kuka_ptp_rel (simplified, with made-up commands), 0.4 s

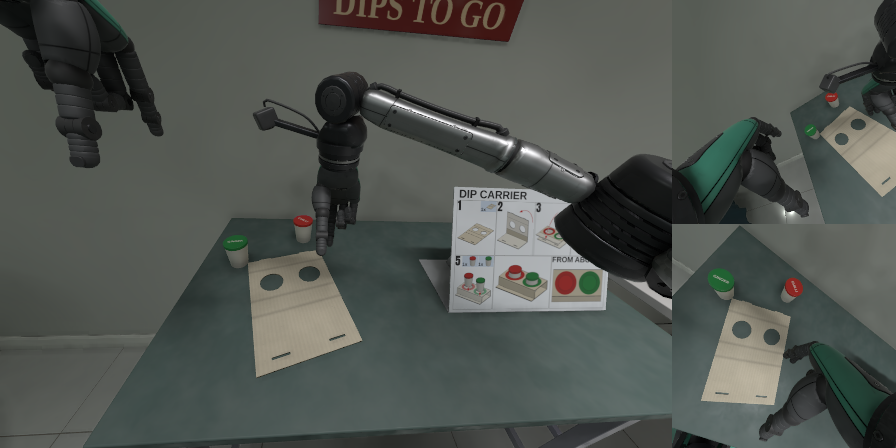R joints 120 32 -83 90 94 -100 72, 534 -72 935, -49 12 -86, 84 -20 -50, 96, tips 15 -12 123, 24 105 124, 6 106 125, -10 40 66, -22 39 59. L joints 121 40 -53 106 77 -114 58, 498 137 1113, 0 0 -100, -100 0 0, 72, tips 15 12 123, 16 -105 124, 6 -44 75, -10 -40 66, -21 -39 60. Torso joints 119. Base. Camera 228 -18 1170, 82 -20 -53, -19 -98 6

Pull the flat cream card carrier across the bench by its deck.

R: PTP_REL {A1 -1.82, A2 -7.83, A3 -2.06, A4 -14.24, A5 -3.20, A6 3.01, A7 -7.49}
R: GRIP(78.3)
R: SET_thumb({thumb_x 0.2, thumb_y 12.7, thumb_z 1.3})
R: SET_index({index_x 0.7, index_y -16.6, index_z 1.3})
R: SET_middle({middle_x 0.1, middle_y -13.4, middle_z 0.0})
L: PTP_REL {A1 -0.36, A2 5.24, A3 -6.22, A4 2.43, A5 4.04, A6 12.07, A7 -7.66}
L: GRIP(54.4)
L: SET_thumb({thumb_x 0.1, thumb_y -13.6, thumb_z 1.2})
L: SET_index({index_x -0.1, index_y 13.3, index_z 1.1})
SET_torso({t1 -1.0})
